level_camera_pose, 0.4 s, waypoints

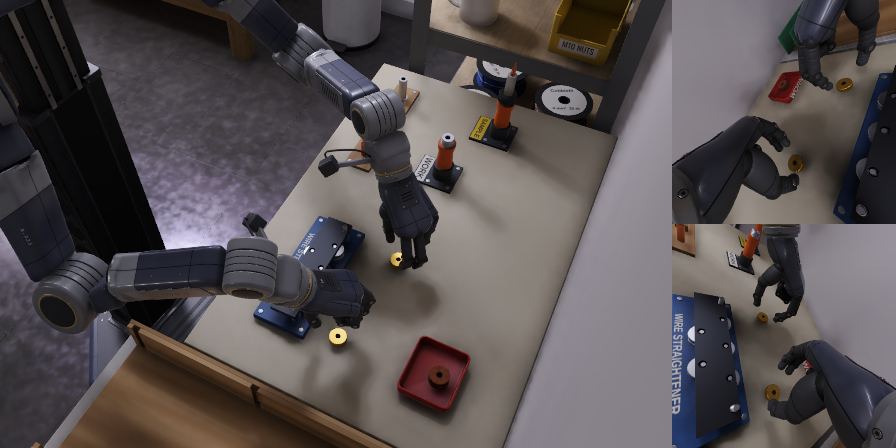R -18 924 525, 1 100 -2, 94 0 34, 46, tips 15 16 124, 24 77 125, 6 77 126, -10 40 66, -22 40 59. L 89 938 659, 0 100 0, -46 0 89, 42, tips 15 -18 124, 24 -75 125, 7 -76 125, -10 -40 66, -22 -39 59. Base. Camera 1833, -1 80 61, 100 2 0
R495731381501600498594500534046t500500500i500500500m500500500r500500500l500500500 L522735415500600500454500589042t500500500i500500500m500500500r500500500l500500500 B500500500

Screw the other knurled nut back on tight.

R497734378501600500589499546047t500499500r500500499l500499501 Lr500500499
